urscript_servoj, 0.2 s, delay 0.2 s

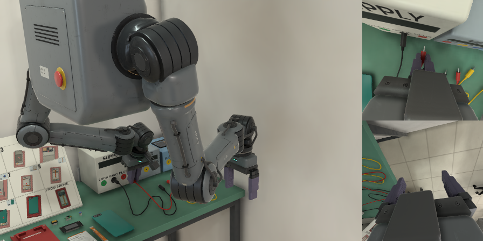R joints 13 -7 -29 82 6 -97 23, 463 -22 114, 0 0 -100, 0 -100 0, 94. L joints -18 26 -16 104 29 -87 84, 312 390 51, 0 38 -93, 100 0 0, 12. Torso joints 586. Base. Camera -435 -935 764, 57 76 -31, 80 -60 -4
servoj([0.2315, -0.1142, -0.5021, 1.4366, 0.1082, -1.6946, 0.4063]) # right
rq_move(0) # right
servoj([-0.3076, 0.4593, -0.2767, 1.8174, 0.5069, -1.5213, 1.4646]) # left
rq_move(224) # left
set_torso([0.586])
set_base([0.000, 0.000, 0.0000])

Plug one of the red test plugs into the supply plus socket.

servoj([-0.3540, 0.4367, -0.1974, 1.8306, 0.4884, -1.4914, 1.4101]) # left
rq_move(255) # left
set_base([0.000, 0.000, -0.0001])
